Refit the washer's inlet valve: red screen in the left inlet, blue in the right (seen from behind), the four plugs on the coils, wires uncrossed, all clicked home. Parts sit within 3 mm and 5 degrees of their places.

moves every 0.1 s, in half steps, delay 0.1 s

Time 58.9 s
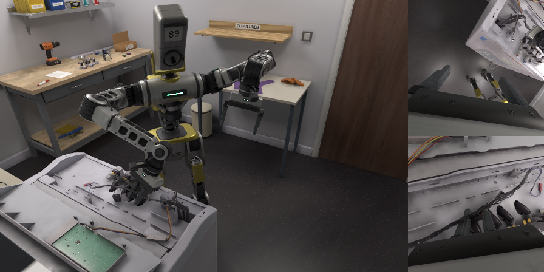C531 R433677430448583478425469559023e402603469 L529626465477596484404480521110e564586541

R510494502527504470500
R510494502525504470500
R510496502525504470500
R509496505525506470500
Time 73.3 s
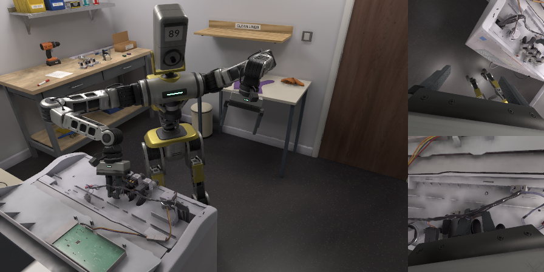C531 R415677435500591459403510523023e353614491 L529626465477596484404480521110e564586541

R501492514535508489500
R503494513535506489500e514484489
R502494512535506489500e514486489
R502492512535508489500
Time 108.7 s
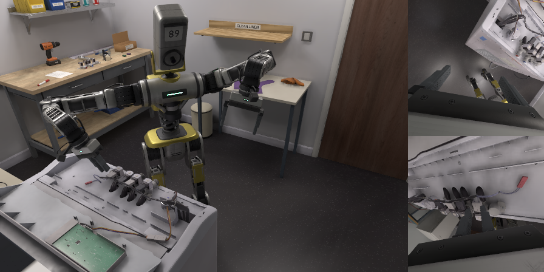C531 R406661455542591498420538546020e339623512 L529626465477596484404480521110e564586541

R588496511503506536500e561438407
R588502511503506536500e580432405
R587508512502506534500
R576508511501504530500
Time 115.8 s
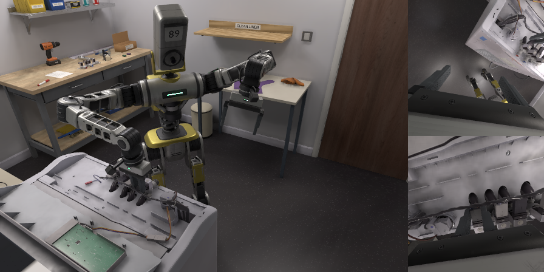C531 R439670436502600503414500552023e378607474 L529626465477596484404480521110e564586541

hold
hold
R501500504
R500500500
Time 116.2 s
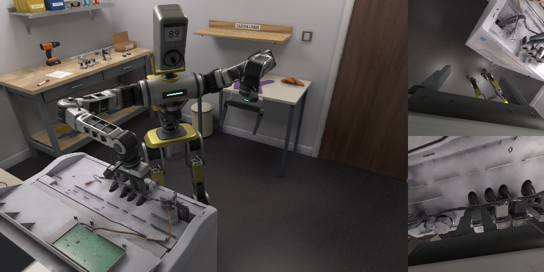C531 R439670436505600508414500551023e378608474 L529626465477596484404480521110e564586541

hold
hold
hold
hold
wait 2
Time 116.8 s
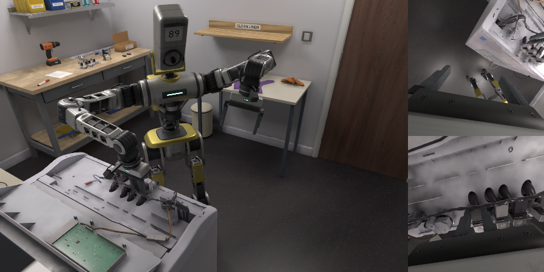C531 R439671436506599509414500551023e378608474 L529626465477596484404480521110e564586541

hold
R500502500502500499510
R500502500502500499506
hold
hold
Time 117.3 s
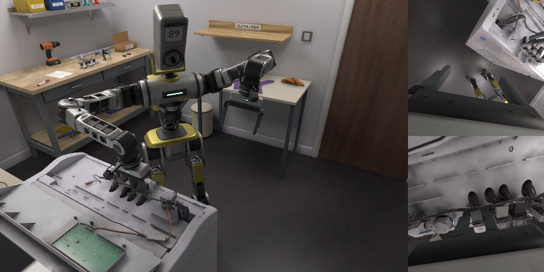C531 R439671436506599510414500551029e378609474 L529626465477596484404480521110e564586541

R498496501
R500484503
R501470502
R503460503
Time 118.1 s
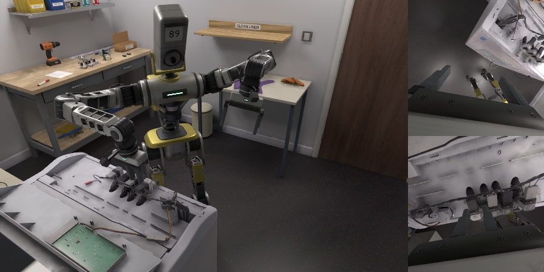C531 R436659439504600507414500551029e376605476 L529626465476596484404480521110e564586541

R442460539492500506500e445484540
R451466535492502506500
R460474527494502505500
R479486515
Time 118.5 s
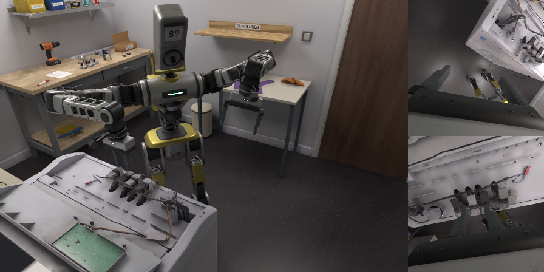C531 R425651447501600501415500552036e365602483 L529626465477596484404480521110e564586541

hold
hold
R500500500
hold
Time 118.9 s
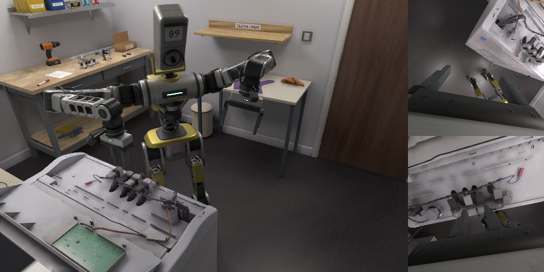C531 R423650448500600500415500552036e362602485 L529626465477596484404480521110e564586541

hold
hold
R510526490500500500492
R518552481
R520564476
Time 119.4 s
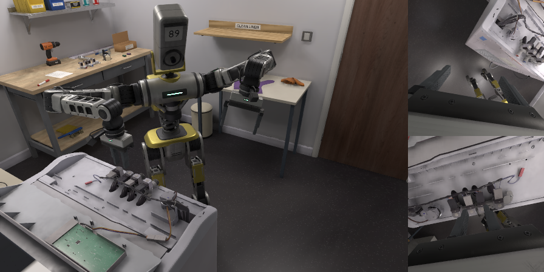C531 R424652447500600500415500552028e363603485 L529626465477596484404480521110e564586541

R518560478
R513550487499500498500
R505536496
R500524500
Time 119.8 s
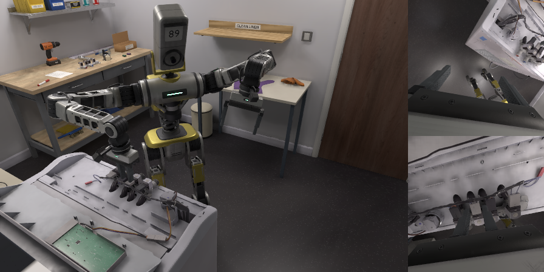C531 R427664443500600501415499552028e366606481 L529626465477596484404480521110e564586541

R500518500
R500514500
R500514500
hold
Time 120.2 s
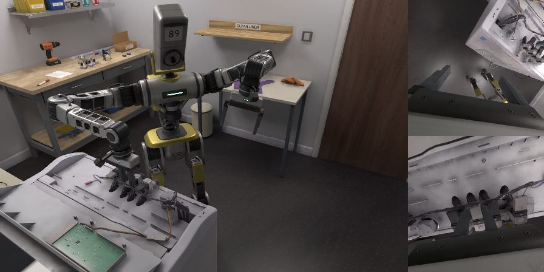C531 R428669443500600500415500552028e366608480 L529626465477596484404480521110e564586541

hold
R500500500
R500500500500500500488
hold
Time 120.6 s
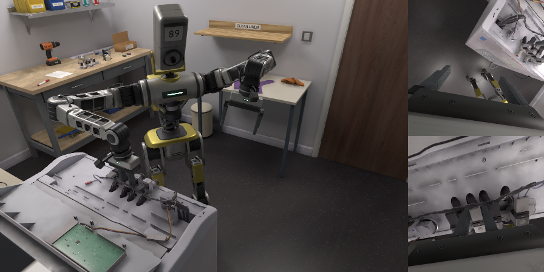C531 R427670443500600500415500552028e366608480 L529626465477596484404480521110e564586541

hold
hold
hold
R500500500500500500504
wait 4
R500500503504500499500
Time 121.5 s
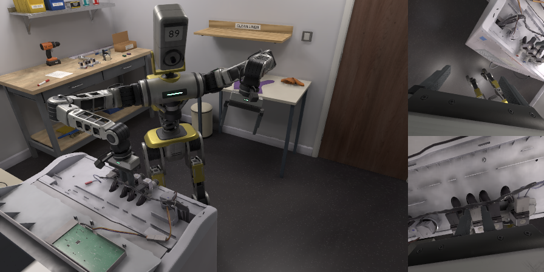C531 R428670443500600500415500552023e366608480 L529626465477596484404480521110e564586541

R501502504509498495500
R503502507511498494500
R502502509511498494500
hold
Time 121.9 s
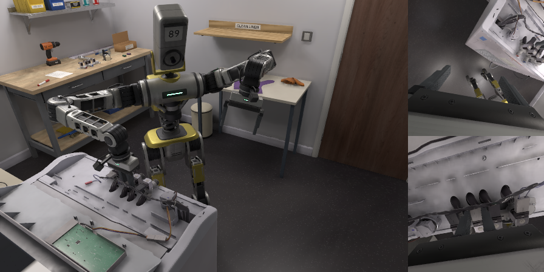C531 R428670443503600505414500552023e366609480 L529626465477596484404480521110e564586541

R502500509
R501500504503500500500
R500500503
R498500501
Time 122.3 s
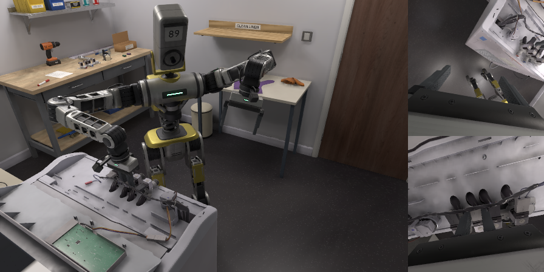C531 R428670443504600507414500552023e366609480 L529626465477596484404480521110e564586541

hold
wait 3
R500500500
R502500499501500502510
R502500499501500502505
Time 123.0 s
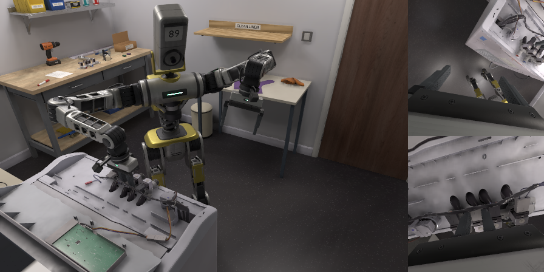C531 R428670443505600508414500552025e366609480 L529626465477596484404480521110e564586541

R502496499
R500484500e501490502
R501470502e501480504
R503460503e501482504
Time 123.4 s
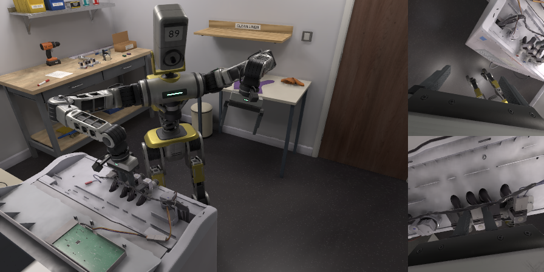C531 R428668443504600508414499552028e367609480 L529626465477596484404480521110e564586541

R499454506498500501508
R490446510494500502500
R481440518491500505500
R478444520491500505500
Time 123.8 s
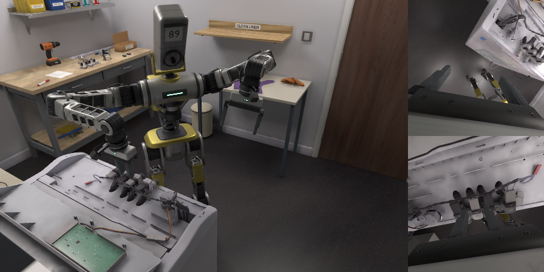C531 R427657445503600505414500552036e366605481 L529626465477596484404480521110e564586541

R480456516492500506500
R489476509
hold
R498502501500500500500
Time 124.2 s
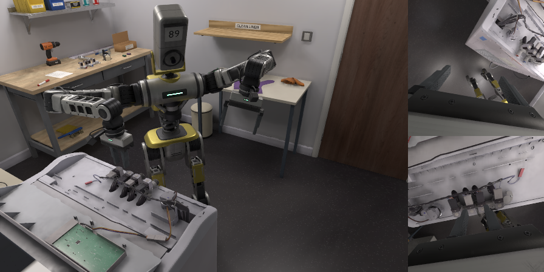C531 R423650448500600501414499552036e362603485 L529626465477596484404480521110e564586541

hold
R500500500
hold
hold
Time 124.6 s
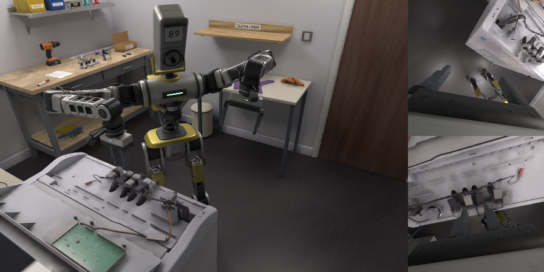C531 R423650448500600500414500552036e362603485 L529626465477596484404480521110e564586541

hold
hold
hold
hold
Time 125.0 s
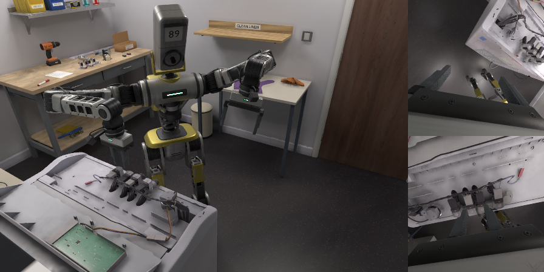C531 R423650448500600501414500552036e362603485 L529626465477596484404480521110e564586541

hold
hold
hold
hold
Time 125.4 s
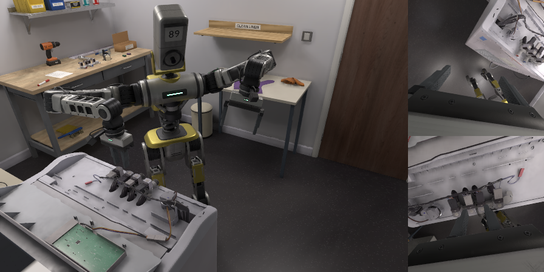C531 R423650448500600501414500552036e362603485 L529626465477596484404480521110e564586541

done
